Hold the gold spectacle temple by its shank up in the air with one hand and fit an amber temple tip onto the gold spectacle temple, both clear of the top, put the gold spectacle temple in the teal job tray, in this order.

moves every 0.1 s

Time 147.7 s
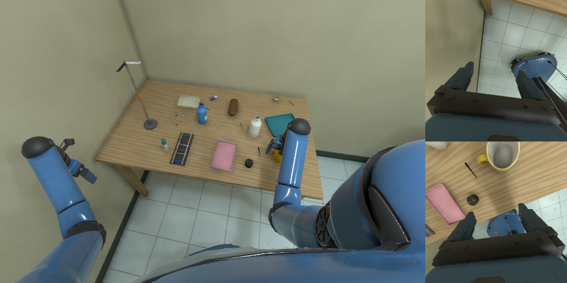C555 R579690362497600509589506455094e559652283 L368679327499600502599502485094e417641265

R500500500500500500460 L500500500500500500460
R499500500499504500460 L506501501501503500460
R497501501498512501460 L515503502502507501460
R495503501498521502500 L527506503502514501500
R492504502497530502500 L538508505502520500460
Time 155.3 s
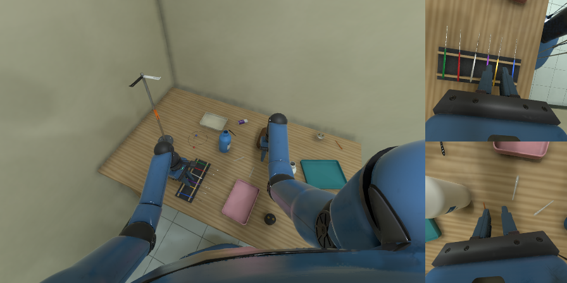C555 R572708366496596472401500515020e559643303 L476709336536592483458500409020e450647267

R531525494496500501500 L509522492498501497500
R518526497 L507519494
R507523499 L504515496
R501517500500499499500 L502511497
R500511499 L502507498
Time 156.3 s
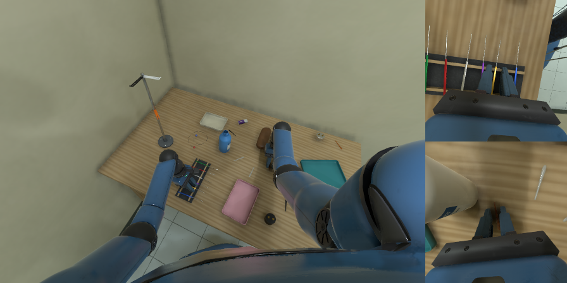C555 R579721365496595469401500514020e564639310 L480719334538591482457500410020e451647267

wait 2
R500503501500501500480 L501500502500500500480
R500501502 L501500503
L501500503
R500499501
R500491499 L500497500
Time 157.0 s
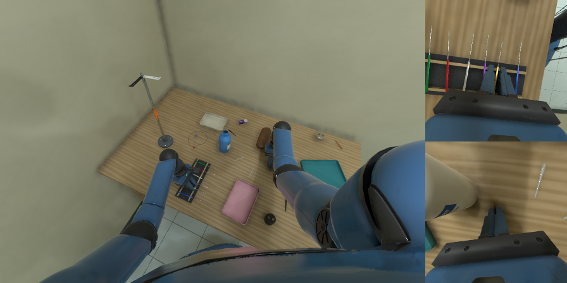C555 R578721365495595469401500515005e564638309 L480719334538591482457500410007e451646267

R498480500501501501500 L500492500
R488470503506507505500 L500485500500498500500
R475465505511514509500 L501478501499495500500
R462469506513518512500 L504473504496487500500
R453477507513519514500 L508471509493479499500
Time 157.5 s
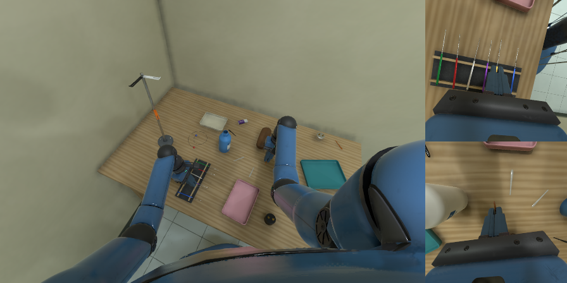C555 R571707367483597482405489528004e561646298 L480711335539591483463498407003e451647265

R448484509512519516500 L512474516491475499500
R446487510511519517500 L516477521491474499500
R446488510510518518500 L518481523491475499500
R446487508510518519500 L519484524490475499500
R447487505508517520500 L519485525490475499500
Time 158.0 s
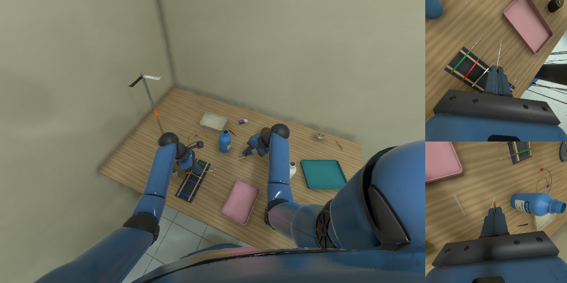C555 R543699371454588513428455553004e556652283 L488698345547587488509482402003e453643273

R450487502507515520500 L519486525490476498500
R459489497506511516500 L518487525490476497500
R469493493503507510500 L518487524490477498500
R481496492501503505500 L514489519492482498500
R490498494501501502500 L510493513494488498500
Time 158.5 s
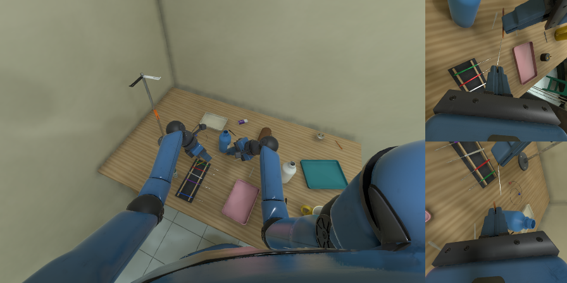C555 R520693370438571532455434560004e552655271 L499690359555583494550462422003e456636283

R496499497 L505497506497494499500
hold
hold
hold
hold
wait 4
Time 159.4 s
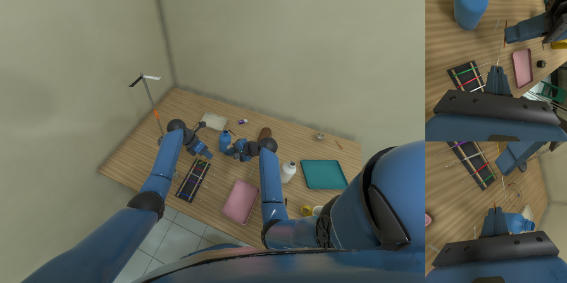C555 R519693369437571533456433560004e552655270 L500690361556583495554459426003e456635285

R500498502500501499500
R501496505501502498500
R502494509502503497500
R502492512503504497500
R500491510502503498500
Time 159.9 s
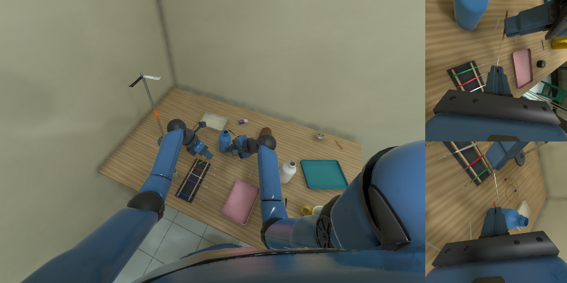C555 R520690373442572538456433560004e552655271 L500690361556583495554459426003e456635285

R497493507501502498500
hold
R499499500501501500500
hold
L500499500
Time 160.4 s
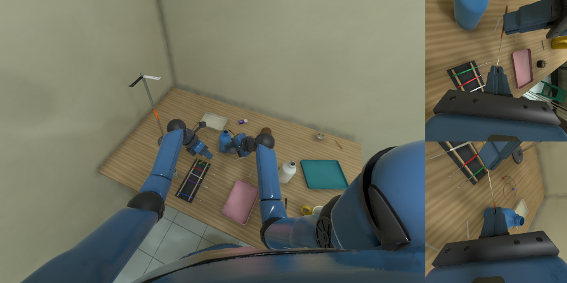C555 R519689375444572540456433560004e552655272 L500690361556583495554459426003e456635285

hold
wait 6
R499499500
hold
R498499499
R497500498
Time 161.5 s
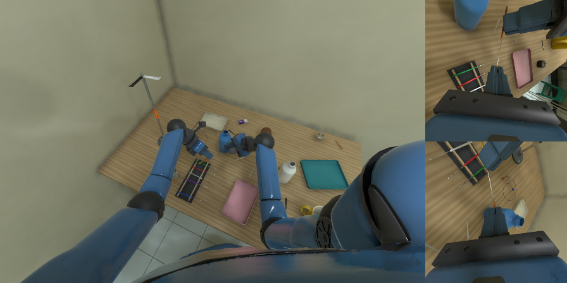C555 R519689375444572540456433560004e551655272 L500690361556583495554459426003e456635285

R497500497
R496500497
R496500497
R497499497
hold
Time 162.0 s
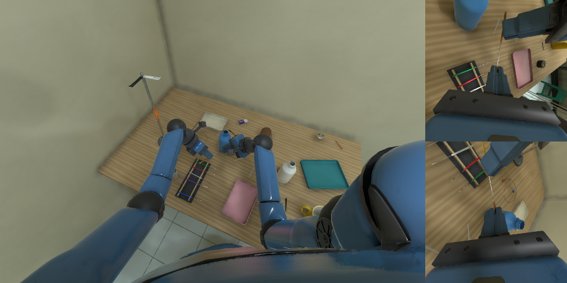C555 R517689373444572540456433560004e551655270 L500690361556583495554459426003e456635285

R499500500
hold
hold
L500500500500500500500
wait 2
R497499498
R494499496
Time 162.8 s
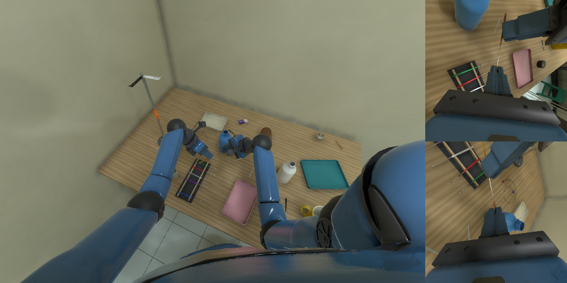C555 R516689372444572540456433560004e551655270 L500690361556583495554459426003e456635285

R492500494
R491500493
R490500492
R488500492499499501500
R488500491
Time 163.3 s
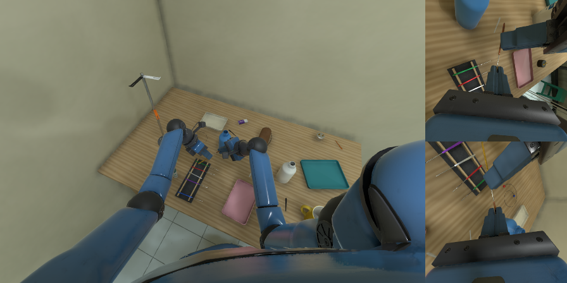C555 R511689369444573540456433560004e551656267 L499690360555583494554459427003e456635285

R487500490
R487500490 L503499501
R488500491
R490500492
R491500494
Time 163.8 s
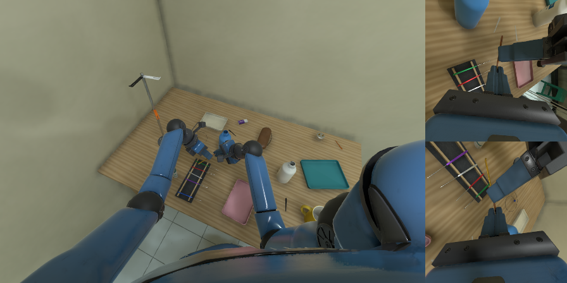C555 R506689366444573540456433560004e550656264 L499690360555583494554459427003e456635285

R493500495
hold
hold
hold
hold
R498500499
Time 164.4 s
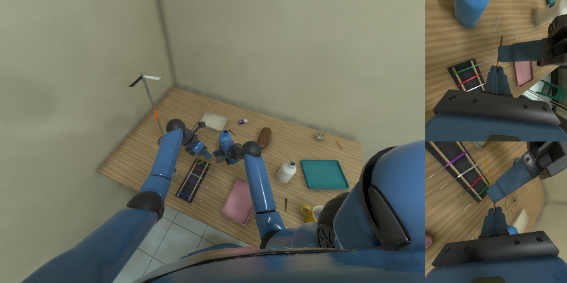C555 R506689365444573540456433560004e550656263 L499690360555583494554459427003e456635284

R501500501
R503500502
R503500502
R502500501500500500500
hold
hold
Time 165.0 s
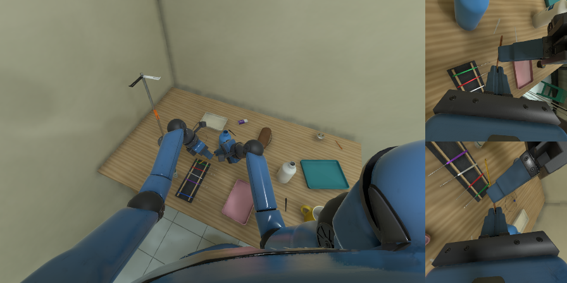C555 R507689366443572539456433560004e550656264 L500690361555583495554459426003e456635285

hold
hold
R501500501500500500526
hold
hold
R500500500
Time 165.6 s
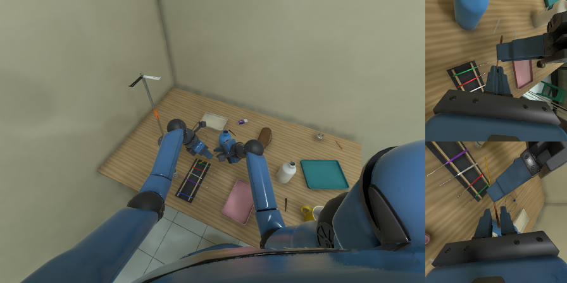C555 R507689366443572539456433560028e550656264 L500690361556583495554459426003e456635285

hold
hold
R504497500
R510492499
R520488503496499499500
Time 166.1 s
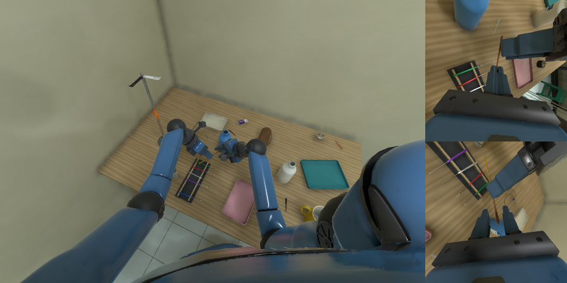C555 R509687366443572539456433560030e551656264 L500690361556583495554459426003e456635285

R531487510488498497500
R536489519482496495500 L498497498501498502500
R537492525479495495500 L493493493502495504500
R535493527478496495500 L488487486503492507500
R532494524480496495500 L483481480505489509500
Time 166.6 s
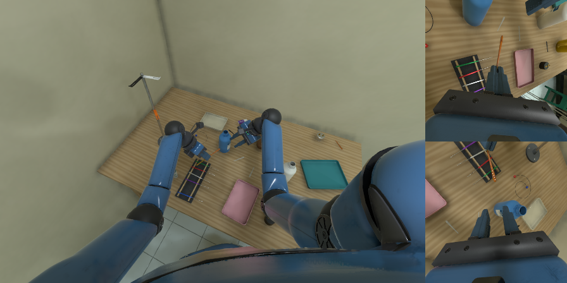C555 R527682376447584510448458574030e554649292 L497686357551586502562465429003e455640277

R528494521482496495500 L481478477506487510500
R522494516486497496500 L484481480505489508500
R516495512490498497500 L488486486504492506500
R508498506 L493493493
L498498498500499501500
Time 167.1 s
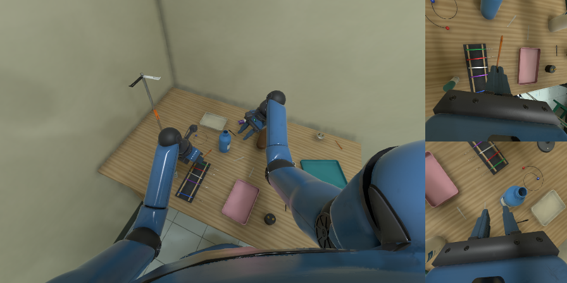C555 R538680385452587488442479579030e557637313 L489678349537591517577480439003e454648264

R500501500
R500500500
hold
L500500500 B500498494
B499496485
B499493476
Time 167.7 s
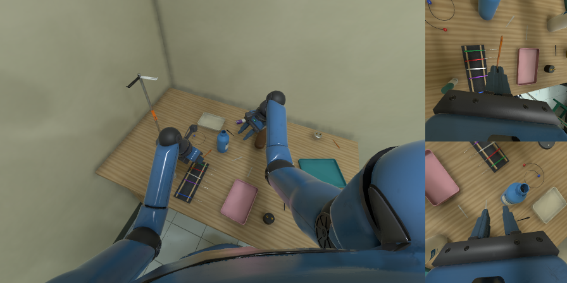C555 R538680385453587488442479579030e558637313 L490678349538591517577480439003e455648264

B498490466
B497487457
B497485449
B497483442
B496481436
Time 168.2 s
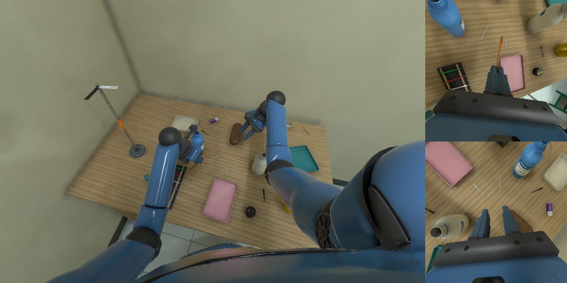C555 R538680385452587488442479579030e558637312 L489678349537591517577480439003e455648264

B495480431
B495479426
B495478422
L501499499 B495477421
B495477421
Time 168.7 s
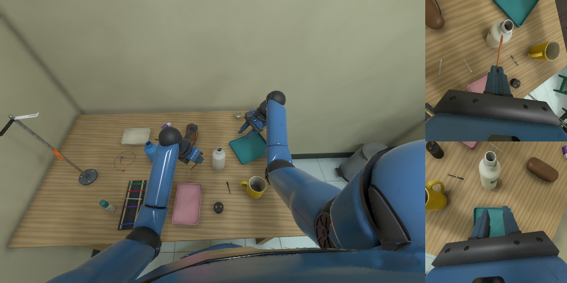C555 R538680385452587488442479579030e557637312 L489678349537591517577480439003e454648264

B495477422
B495478424
B495479427
B495480431
B496481437
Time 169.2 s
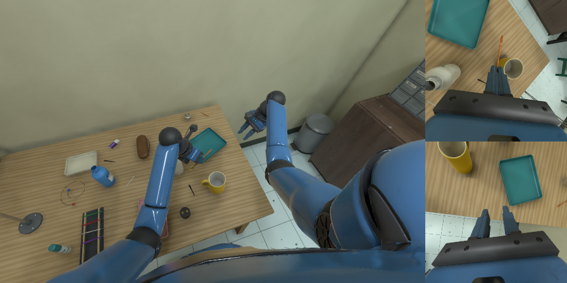C555 R538680385452587488442479579030e557637312 L489678349537591517577480439003e454648264

B497484443
B497486451
B498488459
B499491468
B499494477
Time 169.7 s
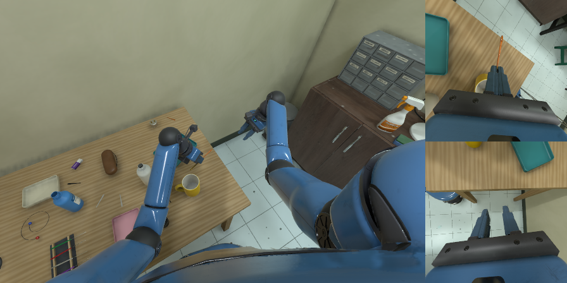C555 R538680385452587488442479579030e557637313 L489678349537591517577480439003e454648264

B499496487
hold
hold
hold
hold
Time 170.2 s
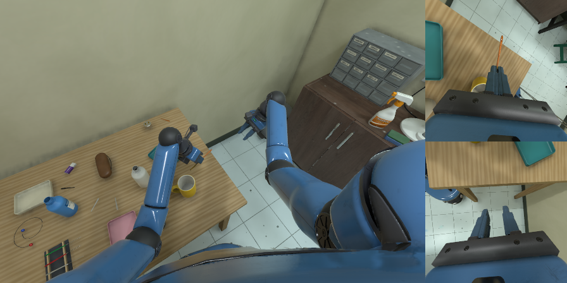C555 R538680385452587488442479579030e558637313 L489678349537591517577480439003e455648264

hold
hold
L494504505501499501500
L485509513501498501500
L476515521502496502500
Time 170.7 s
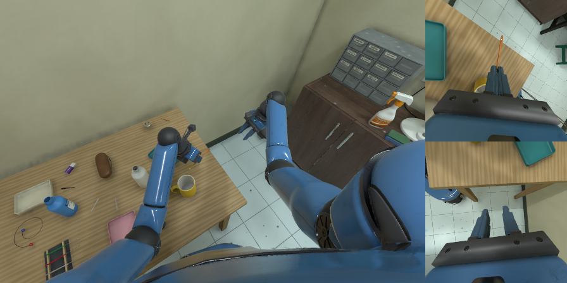C555 R538680385452587488442479579030e557637313 L486680352536591518578481440003e453647265

L469519527503495503500
L466522529504495504500
L465522530504494504500
L465522530504494504500
L465522530504495503500
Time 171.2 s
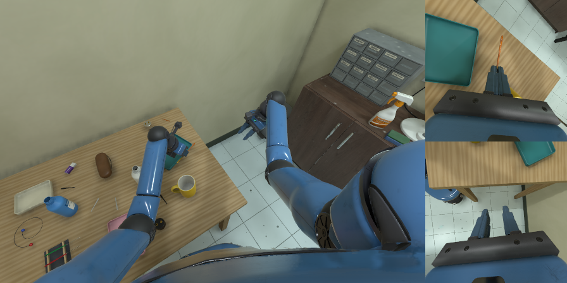C555 R538680385452587488442479579030e557637312 L468692367528592527584489447003e449644272

L466522529504495503500
L466523529504494504500
L469528527505494504500
L474532523505495503500
L483532515504495502500
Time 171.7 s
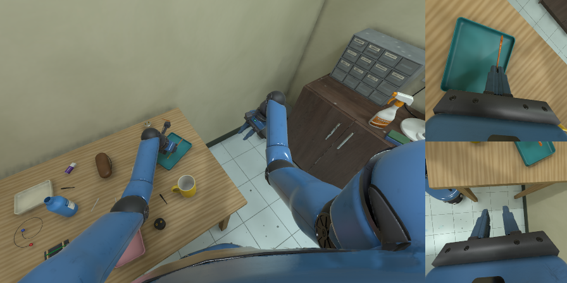C555 R538680385452587488442479579030e557637312 L452705381521591534589497455003e444636283

L491530507503496502500
L497524502
L500515501
L501509500
L501505499
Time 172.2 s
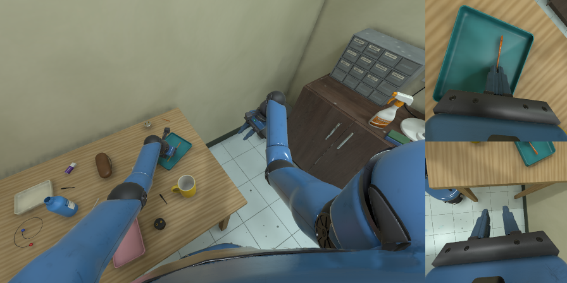C555 R538680385452587488442479579030e557637313 L448718384518591538591500458003e443630290

L500502499
hold
hold
hold
L500500500500500500523
hold
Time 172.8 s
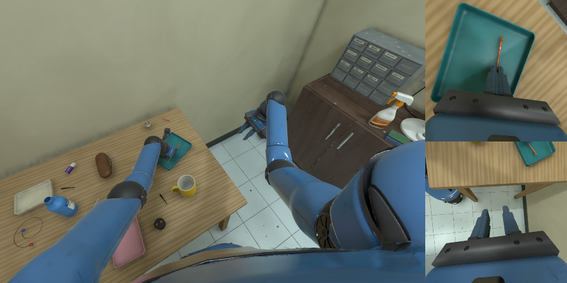C555 R538680385452587488442479579030e557637313 L448719384518591538591500458003e443630290

hold
hold
hold
hold
L500495500
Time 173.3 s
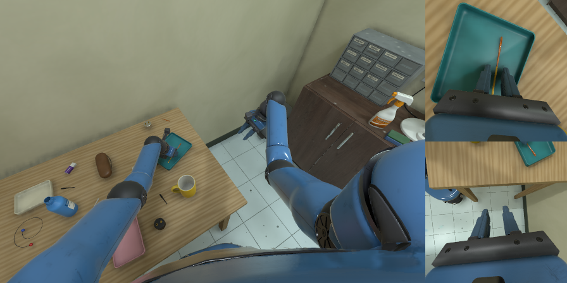C555 R538680385452587488442479579030e557637313 L449719384518591538591500458026e443630290

L500487500
L499478496
L496469490
L494463485
L491461481
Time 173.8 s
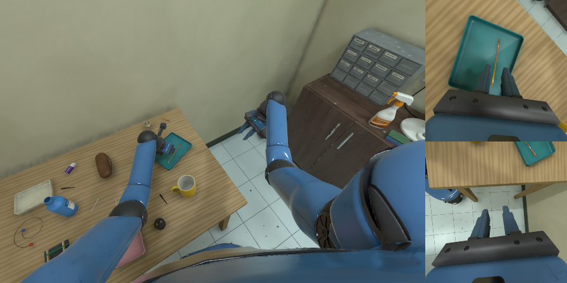C555 R538680385452587488442479579030e557637313 L447703380518591539591500458026e443639279

L491467481
L493477485
L496486491
hold
hold
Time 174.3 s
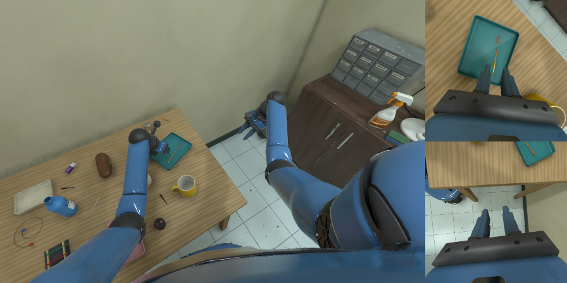C555 R538680385452587488442479579030e557637313 L444694374518591538591500458026e443644272

L500499500
hold
hold
hold
hold
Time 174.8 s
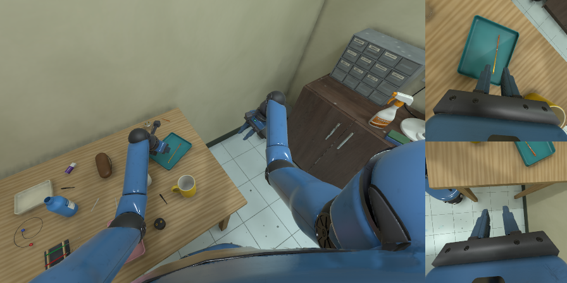C555 R538680385452587488442479579030e557637313 L444694374518591538591500458026e443644272

hold
hold
hold
hold
hold
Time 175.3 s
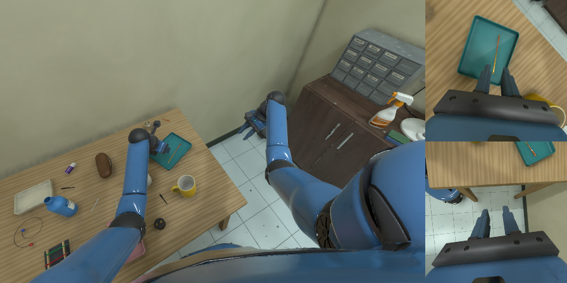C555 R538680385452587488442479579030e557637312 L444694374518591538591500458026e443644272

done
